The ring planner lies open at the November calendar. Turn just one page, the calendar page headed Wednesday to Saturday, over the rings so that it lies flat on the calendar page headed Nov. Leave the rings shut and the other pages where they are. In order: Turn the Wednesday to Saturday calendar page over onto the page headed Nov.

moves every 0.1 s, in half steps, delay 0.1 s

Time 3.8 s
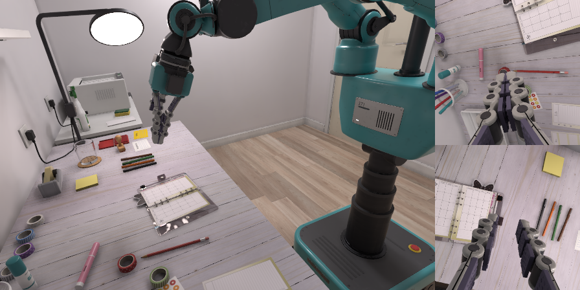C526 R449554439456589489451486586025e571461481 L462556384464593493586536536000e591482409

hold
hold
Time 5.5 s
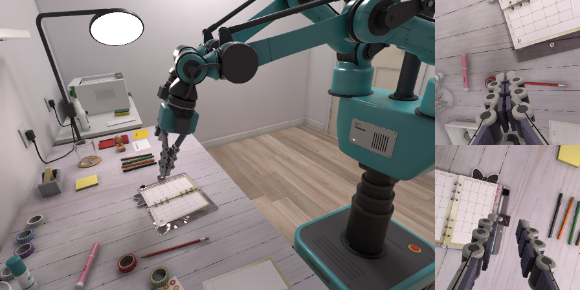C526 R449578438456589489451486586025e571483481 L463580384464593493586536536000e591503409

R502544500e494560498 L502544500e496566500
R502542500e494560498 L502544500e496566500
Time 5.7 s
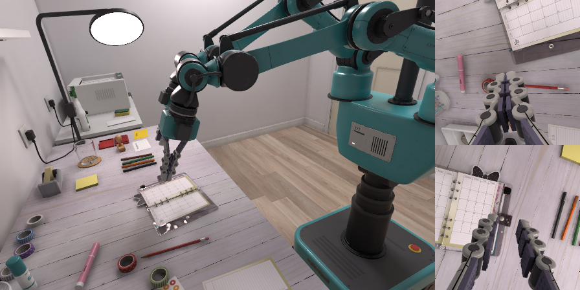C526 R449582438456589489451486586025e570487481 L463584384463593493586536536000e591508409

R502546500e494560498 L502546500e496566500
R502544500e494558498 L502544500e496564500
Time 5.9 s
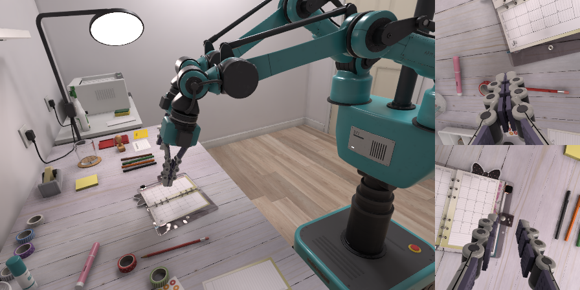C526 R449586439456589489451486586025e571491481 L463588384464593493586536536000e591512409

R502542500e494558498 L502542500e496562500
R502542500e494558498 L504542500e496562500
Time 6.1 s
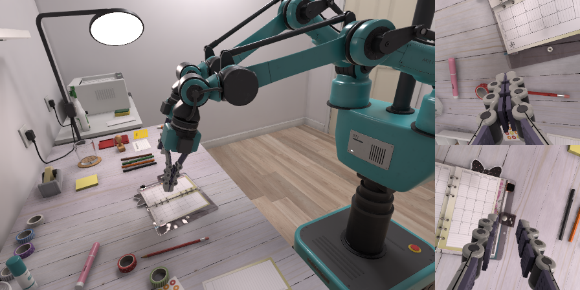C526 R449590439456589489451486586025e570495481 L463592384464593493586536536000e590516409

R502546500e494562498 L504548500e496564500
R502548500e494562498 L504548500e496566500
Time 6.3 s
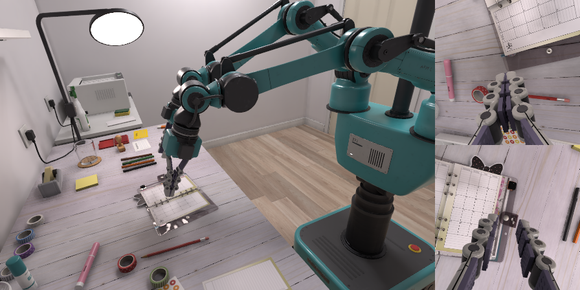C526 R449594439456589489451486586025e571499481 L463596384464593493586536536000e590520409

R502550500e494562498 L502550500e496568498
R502546500e494560498 L502546500e496566498
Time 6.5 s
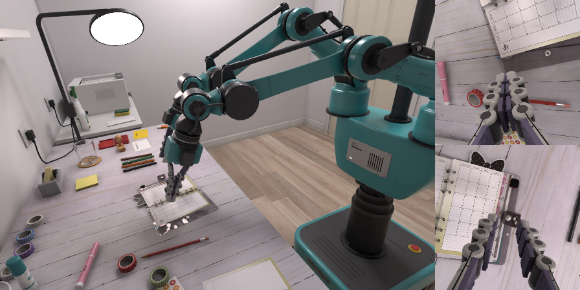C526 R449598439456589489451486586025e571504481 L463601384464593493586536536000e591524409

R504542500e496558498 L502542500e496564500
R504532500e498554498 L502532500e498560500
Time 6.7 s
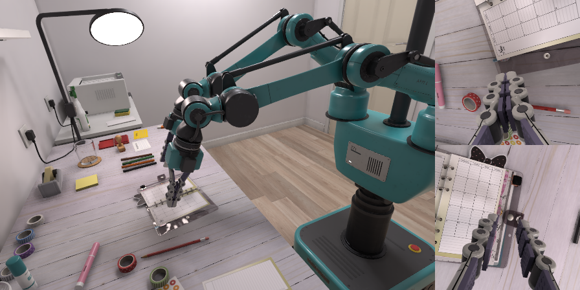C526 R449603439456589489451486586025e570508481 L463605384464593493586536536000e590529409

R502520500e498542498 L502520500e498548500
R502508498e496528498 Le496532500
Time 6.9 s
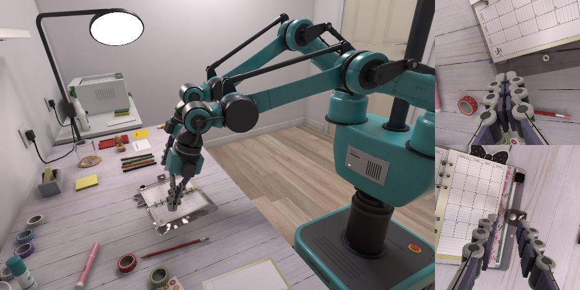C526 R449606439456589489451486586025e571512481 L463608384464593493586536536000e591533409

L504502500
hold
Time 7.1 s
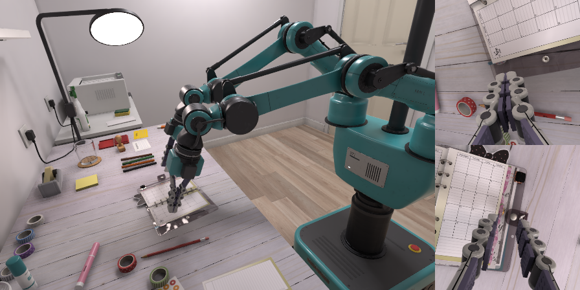C526 R449607438456589489451486586025e571514481 L462609384464593493586536536000e591535409

R502498500
hold
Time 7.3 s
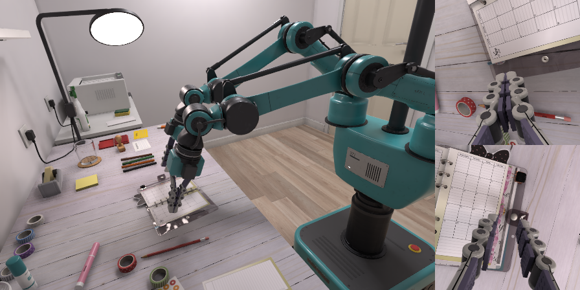C526 R449607438456589489451486586025e571514481 L463609384463593493586536536000e591535409

hold
R480506488502500502500 L502514498
R458512475506500502500 L500532496
